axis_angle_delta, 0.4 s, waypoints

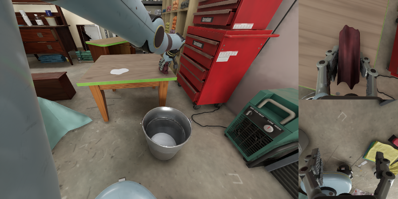R 623 -241 504, -3 0 -100, 0 -100 0, 104. L 754 525 498, 23 52 -82, 92 -40 0, 35. Head 46 39. Camera 154 62 785, 54 56 -63, 72 -69 0

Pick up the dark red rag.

right position: 0.0 0.0 0.0
left position: -5.0 3.5 1.6; rotation: -0.02 0.02 -1.00 7.3; gripper: 2.7
head: -0.1 0.1
